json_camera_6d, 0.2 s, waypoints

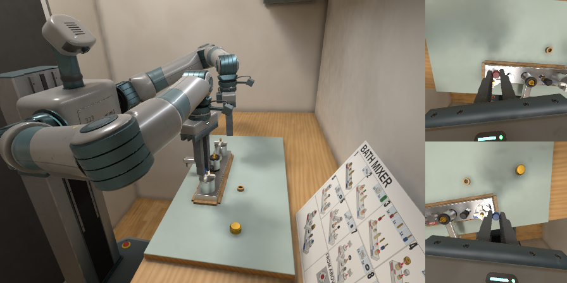R -28 84 780, 5 91 41, -49 38 -78, 19. L 68 -41 1028, 6 91 41, 0 41 -91, 19. Base. Camera 556, -5 -91 -42
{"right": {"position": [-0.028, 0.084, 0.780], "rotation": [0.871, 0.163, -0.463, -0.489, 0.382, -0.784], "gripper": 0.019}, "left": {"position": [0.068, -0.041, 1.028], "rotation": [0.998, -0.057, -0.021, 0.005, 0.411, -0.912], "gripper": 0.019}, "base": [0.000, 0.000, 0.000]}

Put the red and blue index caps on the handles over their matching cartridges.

{"right": {"position": [-0.023, 0.054, 0.812], "rotation": [0.871, 0.163, -0.463, -0.488, 0.386, -0.783], "gripper": 0.013}, "left": {"position": [0.032, -0.055, 1.039], "rotation": [0.999, -0.049, -0.017, 0.005, 0.414, -0.910], "gripper": 0.013}, "base": [0.000, 0.000, 0.000]}
